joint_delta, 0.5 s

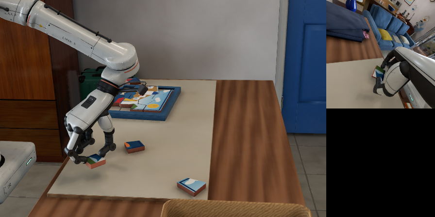R joints 1 12 106 -60 107 107, 489 -117 66, 0 -1 -100, -70 -72 0, 23, tips 24 36 155, 24 95 157, 9 64 89, -15 61 79, -31 60 72. Torso joints 385. Base. Camera 856 -1290 697, -13 92 -37, 99 13 -3

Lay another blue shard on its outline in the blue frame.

R308427584479417444485t501515495i502486494m500500500r500501500l501499501 B500500500
